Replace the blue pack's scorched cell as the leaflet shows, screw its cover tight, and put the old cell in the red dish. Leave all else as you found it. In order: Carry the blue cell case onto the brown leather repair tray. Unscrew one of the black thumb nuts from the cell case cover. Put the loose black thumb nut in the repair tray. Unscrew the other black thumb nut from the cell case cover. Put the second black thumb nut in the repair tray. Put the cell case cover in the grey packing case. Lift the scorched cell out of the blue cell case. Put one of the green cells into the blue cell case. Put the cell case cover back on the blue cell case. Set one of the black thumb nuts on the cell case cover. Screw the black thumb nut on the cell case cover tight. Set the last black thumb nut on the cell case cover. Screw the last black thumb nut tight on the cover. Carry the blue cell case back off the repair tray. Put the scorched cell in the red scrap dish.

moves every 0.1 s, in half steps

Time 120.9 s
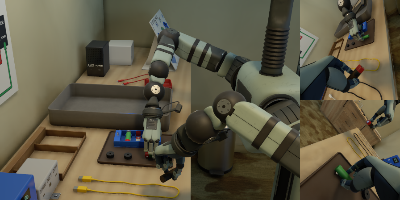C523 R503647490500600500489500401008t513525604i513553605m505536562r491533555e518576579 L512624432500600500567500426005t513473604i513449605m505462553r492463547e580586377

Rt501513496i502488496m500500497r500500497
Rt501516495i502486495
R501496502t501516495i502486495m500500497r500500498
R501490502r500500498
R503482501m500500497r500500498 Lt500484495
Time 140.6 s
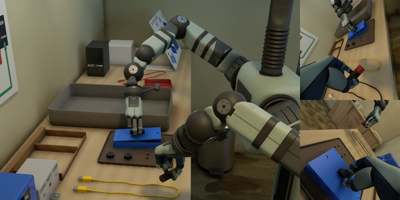C523 R489639513500600500501500400007t513528604i520548605m505548605r491536547e528566590 L512624432500600500567500426005t512473604i513448605m505462553r492463547e580586377

R503506501
R503506501
R503508503
hold
R503498501
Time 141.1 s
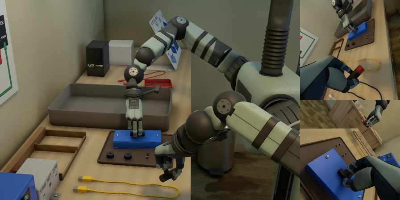C523 R489640513500600500501500400007t512528604i520548605m505548605r491536547e527567590 L512624432500600500567500426005t512473604i513448605m505462553r492463547e580586377

R501498502
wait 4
Rt500511496i499495498m500494497
Rt500504499i500498499m500498499
Rt500499500i500501500m500501500
hold
Rt500499500i500501500m500501500
Ri500501500m500501500
Rt500497500i500503500m500503500
Rt500494500i500507500m500508500r500499502
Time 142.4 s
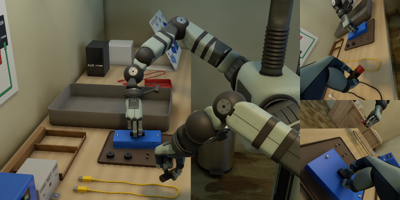C523 R489640513500600500501500400012t513525604i520551605m505550606r491536547e527567590 L512624432500600500567500426005t512473604i513448605m505462553r492463547e580586377

Rr500498505
Rt500497500i500505500r500498506
Rr500499505
Rr500500504
R503498501
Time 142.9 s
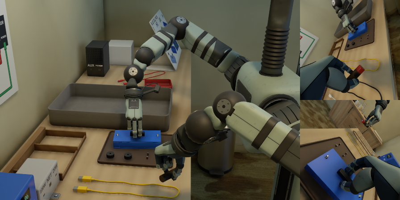C523 R489640513500600500501500400024t512521604i520557605m505557606r491534554e527567590 L512624432500600500567500426005t512473604i513448605m505462553r492463547e580586377

R503488501
R503474501
R501460502
R501454502
R503468501
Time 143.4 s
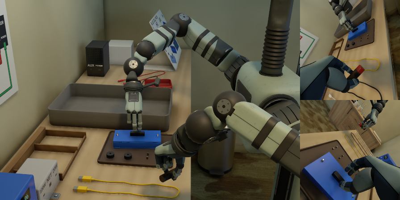C523 R489633513500600500501500400024t512521604i520557605m505557606r491534555e530563590 L512624432500600500567500426005t512473604i513448605m505462553r492463547e580586377

hold
hold
hold
R485498484500496500500t500497500i500503500m500503500
R467494465500490500500t500494500i500506500m500506500
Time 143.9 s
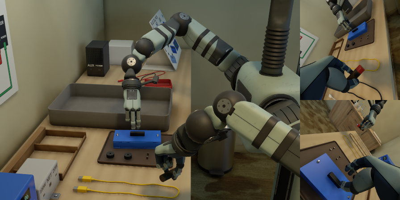C523 R486631511500600500503500400027t512519604i520559605m505559606r491534555e529563588 L512624432500600500567500426005t512473604i513448605m505462553r492463547e580586377

R450494446500486500500t500495500 Lt502484495
R439494436500484500500
R434498429498482501500
R436506433498482501500
R454524453501486502500
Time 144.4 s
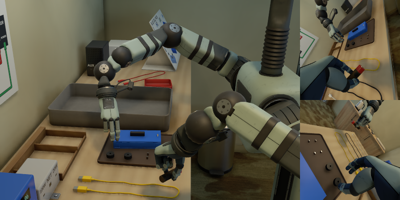C523 R469632492501600500519500402035t512516604i520563605m505563606r491534555e518567562 L512624432500600500567500426005t513473604i513448605m505462553r492463547e580586377

R475536475
R491526493498498501500
R499508503498500501500
hold
R503498501
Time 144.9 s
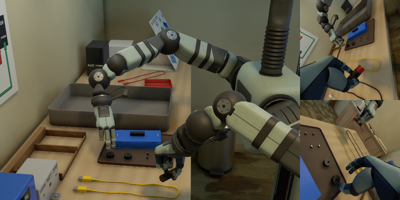C523 R467636490500600500521500402035t512516604i520563605m505563606r491534555e516572556 L512624432500600500567500426005t513473604i513448605m505462553r492463547e580586377

R503502501
R503516503
R503530503t500502500i500498500m500498500
R503534503t500504500i500499500m500498499
R503532503501500502500t501508499i499497500m500496499r500500499
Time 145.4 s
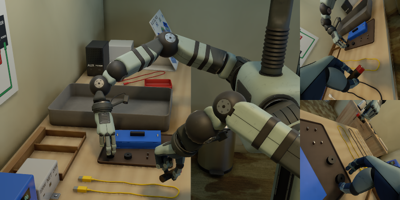C523 R467643490500600500521500402031t512518604i520562605m505562605r491534555e515574557 L512624432500600500567500426005t513473604i513448605m505462553r492463547e580586377

R503528503t500501500i499500500m500499500r500500501
R503522501t500504499i500497500m500497500r500499500
R503510501t500499500i500499500m500499500
Rt500503500i500496500m500496500
Ri500496500m500495500
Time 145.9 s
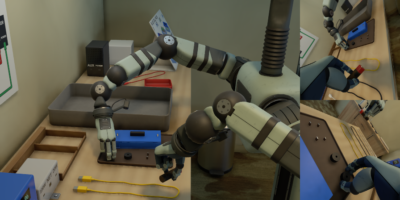C523 R468647490499600500521501402024t513522604i520559605m505558605r491533555e514576557 L512624432500600500567500426005t513473604i513448605m505462553r492463547e580586377

Rt500503500i500496500
Ri500499500m500499500
Rt500507498i500497499m500497498r500501499
Rt501513497i499495499m500495498r500500497
hold
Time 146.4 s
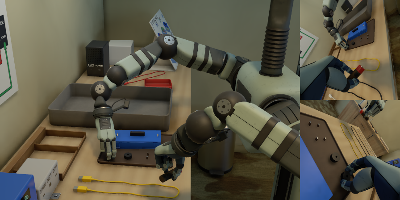C523 R468647490499600500521500402019t513525604i520556605m505556605r491534553e514576557 L512624432500600500567500426005t513473604i513448605m505462553r492463547e580586377

R501494502t501512497i499494499m500494498r500500498
R501486502i500493498m500492498r500500498
R503478501t500512497r500500498
R503476503r500500498
R503484503r500501498
